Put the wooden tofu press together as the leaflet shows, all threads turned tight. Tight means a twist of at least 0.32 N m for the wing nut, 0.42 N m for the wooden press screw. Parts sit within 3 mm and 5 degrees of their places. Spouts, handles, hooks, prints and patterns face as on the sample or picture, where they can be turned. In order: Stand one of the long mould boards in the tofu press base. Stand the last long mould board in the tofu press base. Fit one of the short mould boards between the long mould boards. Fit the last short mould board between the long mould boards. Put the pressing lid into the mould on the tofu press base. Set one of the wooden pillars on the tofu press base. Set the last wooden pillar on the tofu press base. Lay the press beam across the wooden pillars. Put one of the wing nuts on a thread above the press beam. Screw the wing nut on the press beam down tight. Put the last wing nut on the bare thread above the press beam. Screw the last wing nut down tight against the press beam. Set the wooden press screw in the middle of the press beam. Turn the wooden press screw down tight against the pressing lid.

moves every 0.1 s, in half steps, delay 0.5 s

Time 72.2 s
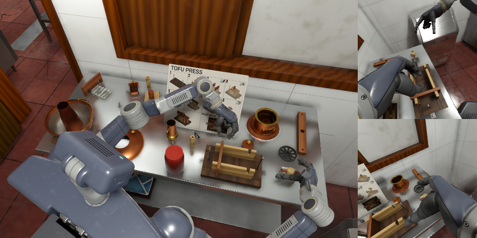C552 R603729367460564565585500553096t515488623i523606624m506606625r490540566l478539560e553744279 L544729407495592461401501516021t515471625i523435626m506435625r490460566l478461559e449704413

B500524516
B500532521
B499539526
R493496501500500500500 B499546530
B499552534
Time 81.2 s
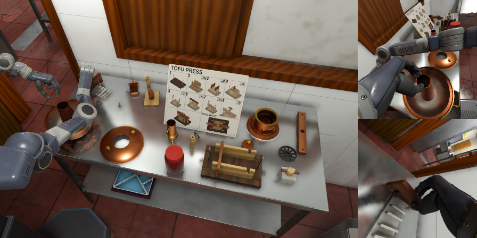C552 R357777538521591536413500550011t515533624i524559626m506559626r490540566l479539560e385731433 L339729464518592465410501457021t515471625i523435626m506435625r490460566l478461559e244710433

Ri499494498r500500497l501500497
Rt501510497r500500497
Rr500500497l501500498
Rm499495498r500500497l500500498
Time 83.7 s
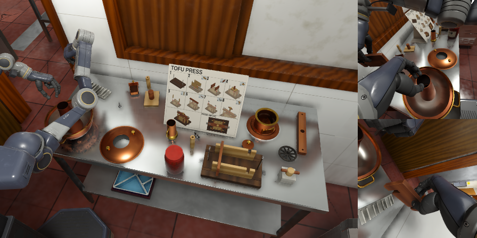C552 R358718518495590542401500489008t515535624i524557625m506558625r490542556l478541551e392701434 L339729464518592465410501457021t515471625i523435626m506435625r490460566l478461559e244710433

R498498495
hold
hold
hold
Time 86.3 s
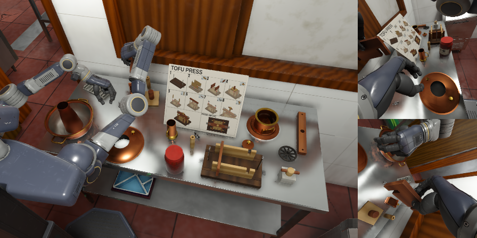C552 R442707497499591542400500497008t515535624i524557625m506558625r490542556l478541551e450694416 L413729453510592462403501477021t515471625i523435626m506435625r490460566l478461559e309710443

R494498494 B498437461
B499439462
B498442463
B498446466
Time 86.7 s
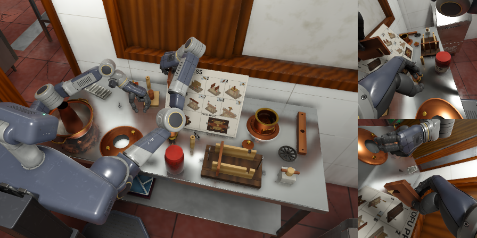C552 R490707480504591542400500509008t515535624i524557625m506558625r490542556l478541551e487694398 L455729439505592461401501489021t515471625i523435626m506435625r490460566l478461559e350710443

B499450469
B499455472
B499460474
B499465478
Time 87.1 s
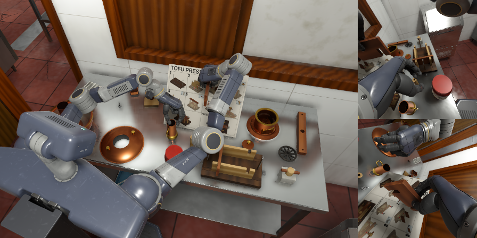C552 R532707457509591541402500521008t515535624i524557625m506558625r490542556l478541551e520694377 L493729421501592461400501501021t515471625i523435626m506435625r490460566l478461559e389710437

B500471482
B500478486
B500484490
B500490494
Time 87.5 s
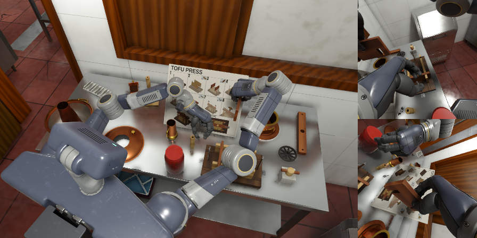C552 R563707437512591540405500530008t515535624i524557625m506558625r490542556l478541551e545694356 L521729404497592461401501510021t515471625i523435626m506435625r490460566l478461559e420710430

Ri498493498m500496499r500501499
hold
hold
hold
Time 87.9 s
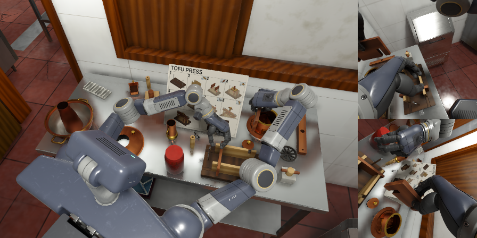C552 R580707424515591540406500535008t515535624i524557625m506558625r490542556l478541551e558694343 L536729394495592461401501516021t515471625i523435626m506435625r490460566l478461559e438710424

hold
R496512486500498500500
R493528480
R490550469500496500500
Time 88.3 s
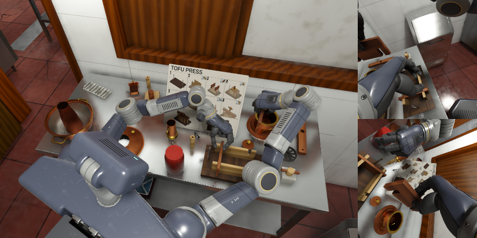C552 R581707422515591539407500536008t515535624i524557626m506558626r490543556l478541551e561694341 L537729393495592461401501516021t515471625i523435626m506435625r490460566l478461559e441710422

R487566458500492500500
R487580449500490500500
R488586445500490500500e517584445
R486590444499490502500e509580443
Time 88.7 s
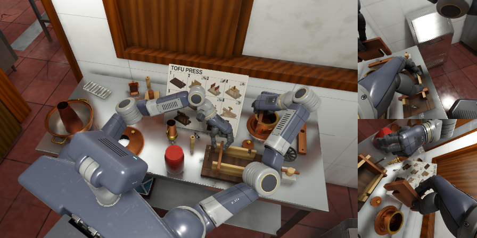C552 R581709421515591539406500535008t515535624i524557626m506558626r490543556l478541551e562695340 L538729393495592461401501516021t515471625i523435626m506435625r490460566l478461559e442710422

R485588445499490502500 L496498500
R486584451500492500500
R489576459500492500500
R492556473
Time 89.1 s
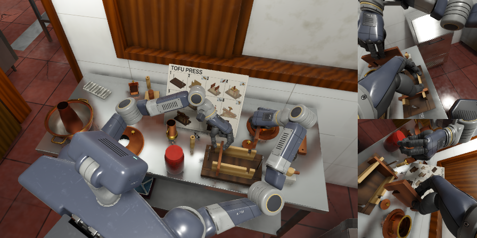C552 R579725412513591540404500530008t515535624i524557626m506558626r490543556l478541551e568712330 L538729393495592461401501516021t515471625i523435626m506435625r490460566l478461559e442710422

R494538487
R495518497
hold
hold
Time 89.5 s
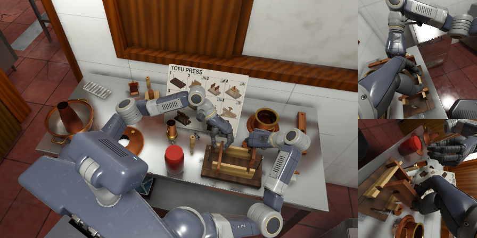C552 R577744401510590541403500523008t515535624i524557626m506558626r490543556l478541551e569730318 L537729393495592461401501516021t515471625i523435626m506435625r490460566l478461559e442710422

hold
hold
hold
R498498499
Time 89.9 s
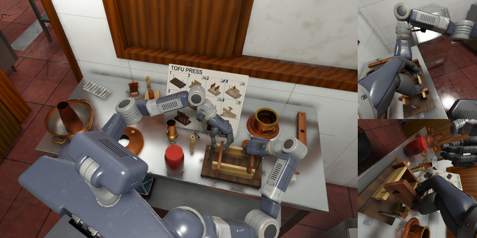C552 R576751398509591541402500522008t515535624i524557626m506558626r490543556l478541551e567737314 L537729393495592461401501516021t515471625i523435626m506435625r490460566l478461559e442710422

hold
R497496501
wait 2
R496504500502498505500
R496510500502498508500
R496510500
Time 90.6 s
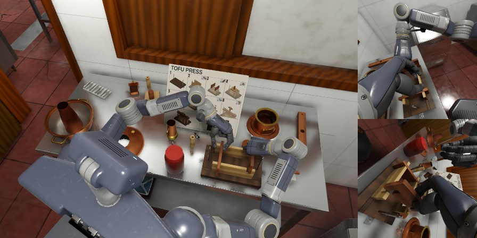C552 R577751398509591541402500522008t515535624i524557626m506558626r490543556l478541551e567736315 L537729393495592461401501516021t515471625i523435626m506435625r490460566l478461559e442710422

R496506500
R496506500
R496508500
R498512499
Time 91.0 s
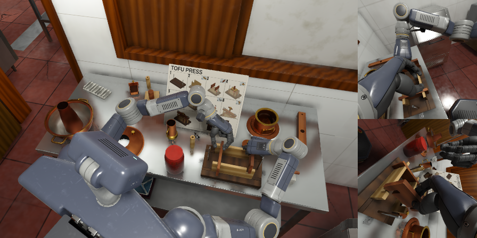C552 R576752399506591542402497521008t515535624i524557626m506558626r490543556l478541551e567737315 L537729393495592461401501516021t515471625i523435626m506435625r490460566l478461559e442710422

R498516499m500495497e499502497
R497520498e499504497
R497522498e497508498
R497524498
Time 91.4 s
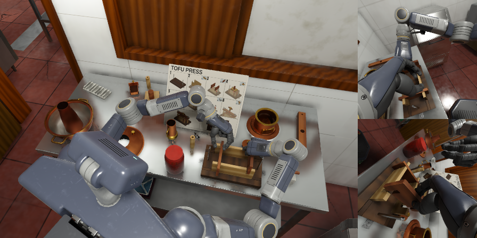C552 R576754399505591542402496521008t515535624i524557626m506558626r490543556l478541551e566738315 L537729393495592461401501516021t515471625i523435626m506435625r490460566l478461559e442710422

R497524498
R496522500
R497516501
R498508499500500500500
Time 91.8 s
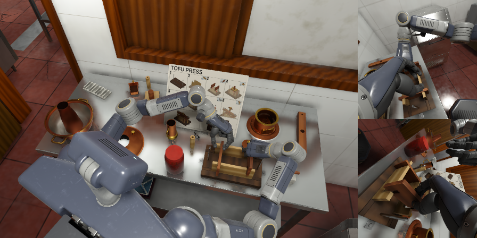C552 R576758399505591542402496521008t515535624i524557626m507558625r490543556l478541551e566740314 L538729393495592461401501516021t515471625i523435626m506435625r490460566l478461559e442710422

R497502498
hold
hold
R496508500
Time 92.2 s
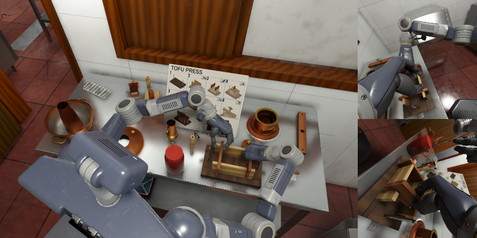C552 R576764399505591542402496521008t515535624i524557626m507558625r490543556l478541551e565742314 L537729393495592461401501516021t515471625i523435626m506435625r490460566l478461559e442710422

R496520500
R498528499
R498530499
R497526498
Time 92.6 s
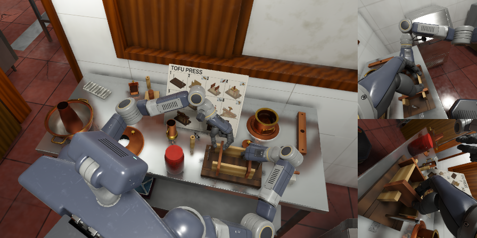C552 R576765399505591542402496521008t515535624i524557626m507558625r490543556l478541551e564742313 L537729393495592461401501516021t515471625i523435626m506435625r490460566l478461559e442710422

R497518498
hold
hold
Rt502507498i499495498m499497499
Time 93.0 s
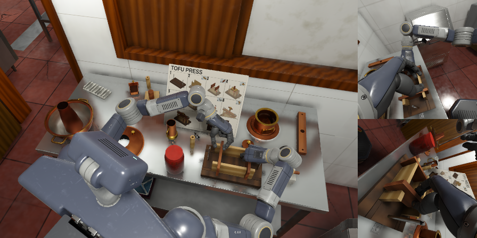C552 R576769399505591542402496521008t515535624i524557626m507558625r490543556l478541551e563744313 L537729393495592461401501516021t515471625i523435626m506435625r490460566l478461559e442710422

Rt501503500i500498500m500499500
Rt500499500i500501500m500501500
Rt500498500i500502500m500502500
R497500501t500497500i500503500m500503500
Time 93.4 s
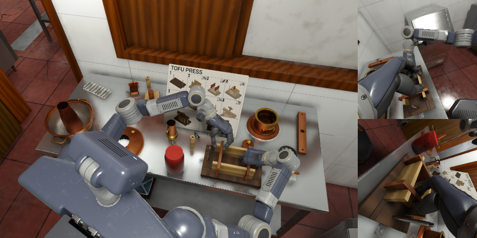C552 R576773399505591542402496521008t515535624i524557626m507558625r490543556l478541551e562746313 L537729393495592461401501516021t515471625i523435626m506435625r490460566l478461559e442710422

Rt500496500i500504500m500504500
Ri500506500m500504500r500499504l500500503
Rm500503500r500499503l500499503
Ri500502500m500502500r500498506l501498506
Rr500499504
Rl500500503
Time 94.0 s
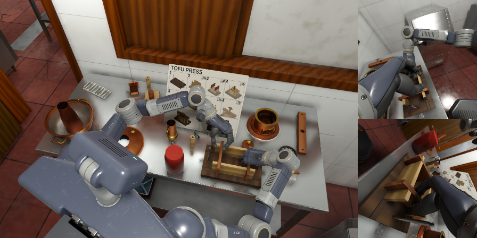C552 R576773399505591542402496521014t515531624i524560626m507561625r490543556l478541551e562746313 L537729393495592461401501516021t515471625i523435626m506435625r490460566l478461559e442710422

Rr500500502l500500502
R497496498r500500502
R497486498r500500502
R497474498r500500502l501500501
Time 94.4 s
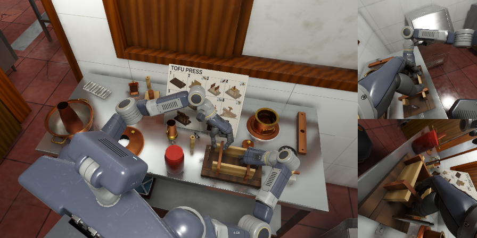C552 R576773399505591542402496521021t515529624i524565626m507565625r490541561l478540556e562746313 L537729393495592461401501516021t515471625i523435626m506435625r490460566l478461559e442710422

R497468501
R497470501
R497482498
hold
hold
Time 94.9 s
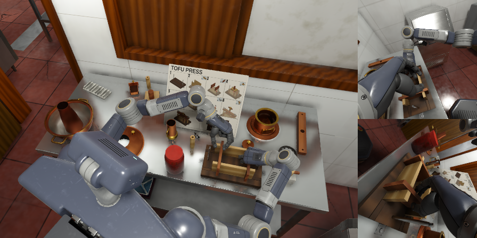C552 R576771399505591542402496521021t515529624i524565626m507565625r490541564l478539559e563745313 L537729393495592461401501516021t515471625i523435626m506435625r490460566l478461559e442710422

hold
R497488498e505490498 L485500514500494500500t500507500i500493500m500493500
R495478493 L472504533500486500500t500511500i500489500m500489500
R489474475 L461506549502480501500
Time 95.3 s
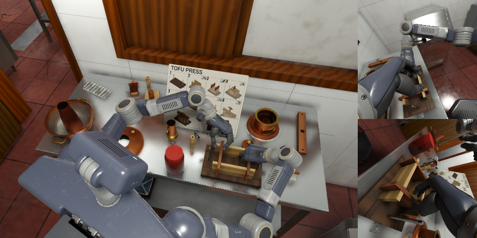C552 R576767399505591542402496521021t515529624i524565626m507565625r490541565l479539559e564744314 L537729393495592461401501516021t515471625i523435626m506435625r490460566l478461559e442710422

R484478456 L452506560502476501500
R482486439 L443508571502472501500e431506521
R481494427 L438508580501468503500e423502518
R478500421 L435510585501466503500e423502514
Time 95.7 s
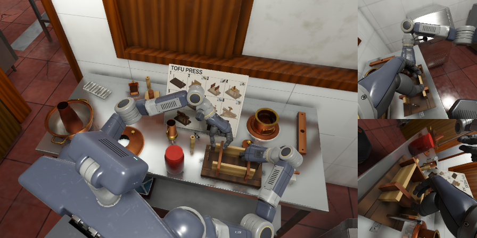C552 R576765398505591542402496521021t515529624i524565626m507565625r490541565l479539559e564743313 L536729395496592461401501513028t515475625i523431626m506431625r490460566l478461559e440710423

R479504419e484522436 L434510587502464501500
R478506421e488506424 L434510587502464501500
R479506424e490496421 L435510585501466503500
R481508432e490492425 L436510584502466504500
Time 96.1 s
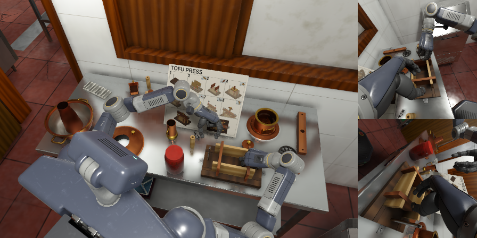C552 R574762388506591542402496521021t515529624i524565626m507565625r490541565l479539559e564745306 L526731409503592462400500493043t515482625i523424626m506424625r490460566l478461559e427712427

R483510444e487496442 L435510585503466502500
R488514464e486504469 L434510587503466502500
R494516483 L435512585501464503500
R497510494 L437512586501464503500
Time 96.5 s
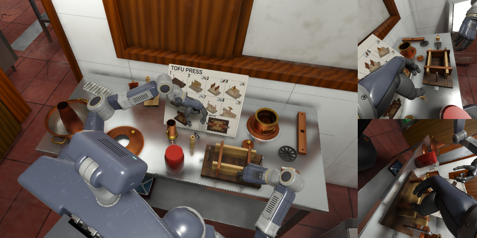C552 R569763371506590542402496521021t515529624i524565626m507565625r490541565l479539559e560750291 L512734429512593465406499467043t515482625i523424626m506424625r490460566l478461559e410713429

L437510586502466501500
L436510584503466502500e470500492
L436510584503464502500e470490492
L436510584503464502500
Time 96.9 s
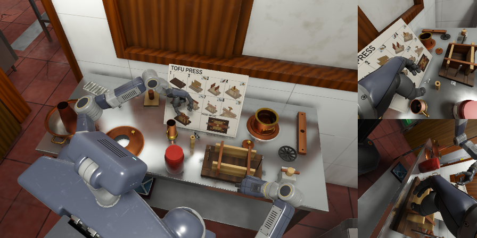C552 R567766360506591542402496521021t515529624i524565626m507565625r490541565l479539559e556751278 L497737450520594471420498440043t515482625i523424626m506424625r490460566l478461559e394713428

L438510585502466501500
L438510585501466503500
L438512585502464504500e497494498
L439514583503464502500e498492499
